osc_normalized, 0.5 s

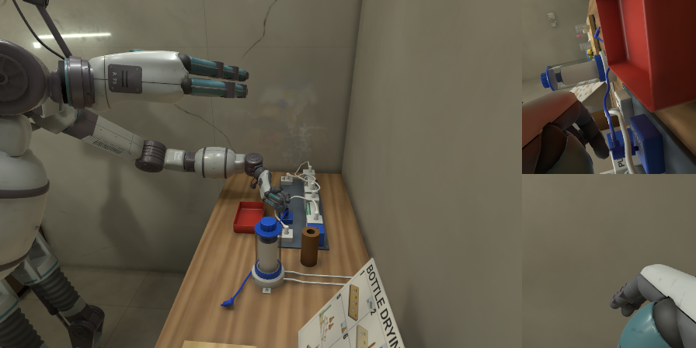R 687 -140 648, 31 93 -21, 95 -32 1, 119, tips 21 -14 152, 30 130 154, 6 130 155. L 840 405 79, 90 -23 -38, 22 97 -7, 10, tips 24 -36 133, 26 -80 135, 9 -54 93. Base. Camera 841 -648 724, -10 89 -44, 99 11 -1

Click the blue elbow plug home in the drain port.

[0.000, 0.000, 0.000, 0.000, 0.000, 0.000, -1.00, 0.000, 0.000, 0.000, 0.000, 0.000, 0.000, 0.000, 0.000, 0.000, 0.010, 0.006, -0.128, 0.009, -0.001, -0.003, 0.84, 0.000, 0.000, 0.000, 0.000, 0.000, 0.000, 0.000, 0.000, 0.000, 0.000, 0.000, 0.000]
